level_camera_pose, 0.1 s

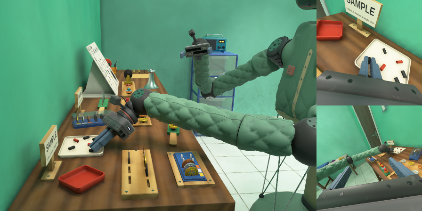R 165 122 1286, -23 7 -97, -95 19 24, 110. L -187 364 815, -68 57 -45, -55 0 83, 8. Base. Camera 383, 1 27 96, 100 -2 0
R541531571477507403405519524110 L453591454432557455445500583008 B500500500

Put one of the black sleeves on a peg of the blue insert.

L453590454432557455445500583000
